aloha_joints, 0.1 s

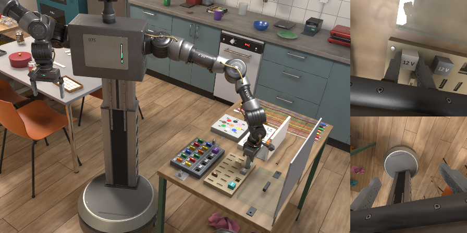R joints 138 26 -125 137 -52 22 -166, 379 -199 355, 0 0 -100, 0 -100 0, 110. L joints 63 77 -110 59 -46 17 -41, 312 749 17, 0 0 -100, 86 -50 0, 27. Torso joints 896. Base. Camera 1693 430 1169, -83 -4 -55, -9 99 6
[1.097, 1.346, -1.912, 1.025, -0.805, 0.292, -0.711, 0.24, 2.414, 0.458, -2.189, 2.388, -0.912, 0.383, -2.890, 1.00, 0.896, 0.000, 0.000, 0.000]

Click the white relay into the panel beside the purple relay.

[1.184, 1.419, -1.881, 1.137, -0.905, 0.221, -0.723, 0.00, 2.415, 0.461, -2.189, 2.391, -0.912, 0.382, -2.889, 1.00, 0.896, 0.000, 0.000, 0.000]
